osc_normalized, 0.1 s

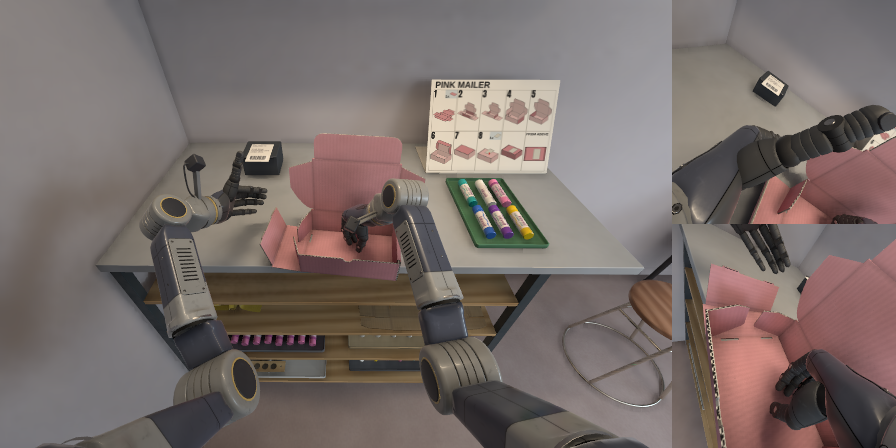R 648 -45 880, -1 1 -100, 81 59 0, 16, tips 16 29 126, 21 59 125, 4 60 125, -13 60 122, -27 62 110. L 687 166 984, 31 -87 -38, -88 -41 23, 90, tips 122 -1 32, 21 -106 124, 4 -106 125, -12 -107 122, -34 -97 106. Base. Head 0 42. Camera 118 1 1427, 74 0 -67, 0 -100 0

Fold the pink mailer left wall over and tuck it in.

[-0.011, -0.063, -0.003, 0.025, 0.011, -0.008, 0.75, 0.000, 0.000, 0.000, 0.000, 0.000, 0.000, 0.000, 0.000, 0.000, 0.000, 0.000, 0.000, 0.000, 0.000, 0.000, 0.025, -0.007, -0.056, -0.086, -0.043, 0.034, -0.89, 0.000, 0.000, 0.000, 0.000, 0.000, 0.000, 0.000, 0.000, 0.000, 0.000, 0.000, 0.000, 0.000, 0.000, 0.000, 0.000, 0.000, 0.000, 0.000, 0.000]
